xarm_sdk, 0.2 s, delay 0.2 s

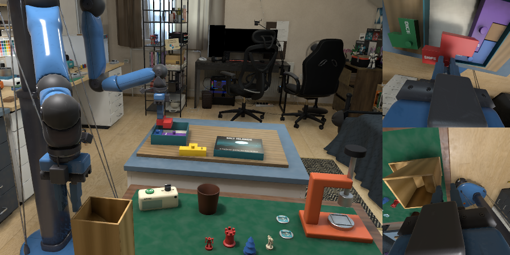R 364 -703 180, -4 2 -100, -100 -7 3, 22. L 392 212 117, 0 0 -100, 4 -100 0, 16. Base. Camera 702 -1304 592, -9 94 -33, 99 11 2
right.set_servo_cartesian([364.1, -702.8, 179.9, 178.0, 1.1, -86.0])
right.set_gripper_position(197)
left.set_servo_cartesian([392.4, 211.6, 116.9, -179.9, 0.0, 2.5])
left.set_gripper_position(141)
base.move(0.0, 0.0, 0.0)

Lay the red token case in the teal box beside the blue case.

right.set_servo_cartesian([369.0, -704.7, 176.5, 178.4, 0.9, -85.8])
right.set_gripper_position(213)
left.set_servo_cartesian([393.5, 210.5, 112.6, -179.7, 0.2, 2.3])
left.set_gripper_position(0)
